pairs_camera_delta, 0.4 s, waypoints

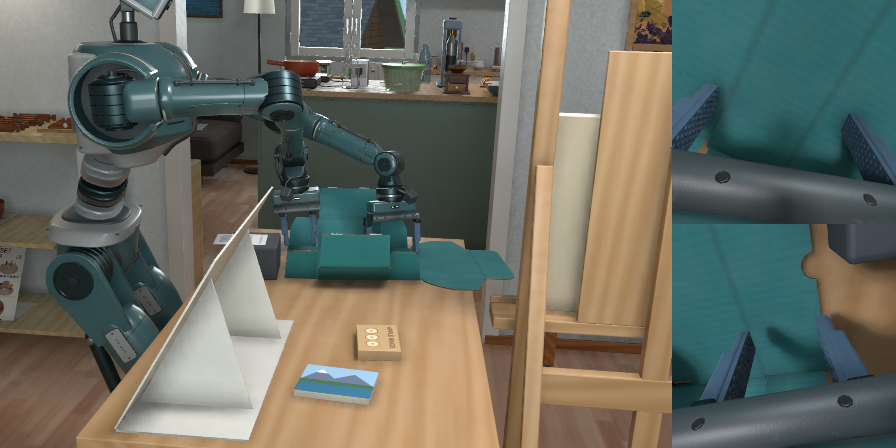R -86 36 1835, 8 96 28, -100 8 -1, 54. L 138 63 1855, 5 99 11, -96 8 -28, 109. Base. Camera 590, 2 -96 -28

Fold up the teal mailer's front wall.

R: position x=-8 y=+28 z=+7 rotation rx=+0.2 ry=-0.4 rz=+1.5 | L: position x=-2 y=+12 z=+3 rotation rx=+0.6 ry=+0.4 rz=-1.0 grip=+1 | base forward=+0 left=+0 turn_left=+0.0
